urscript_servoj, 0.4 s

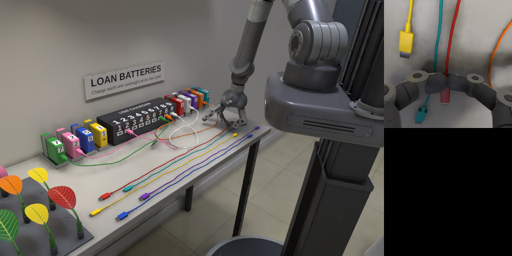R joints 69 52 7 121 148 -6 167, 274 -374 21, 7 -2 -100, 95 -30 7, 0, tips 0 -13 158, 30 111 168, 0 7 161, -30 111 167. Torso joints 868. Base. Camera 223 848 608, 16 -88 -46, -97 -22 8
servoj([1.2052, 0.9108, 0.1273, 2.1134, 2.5891, -0.1011, 2.9168])
rq_move(255)
set_thumb([0.000, -0.013, 0.158])
set_index([0.030, 0.111, 0.168])
set_middle([0.000, 0.007, 0.161])
set_ring([-0.030, 0.111, 0.167])
set_torso([0.868])
set_base([0.000, 0.000, 0.0000])

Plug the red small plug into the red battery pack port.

servoj([1.2890, 0.7771, 0.2205, 2.1682, 2.6381, -0.2190, 2.9148])
rq_move(254)
set_thumb([0.000, 0.010, 0.141])
set_index([0.030, 0.099, 0.175])
set_middle([0.000, -0.029, 0.130])
set_ring([-0.030, 0.098, 0.175])
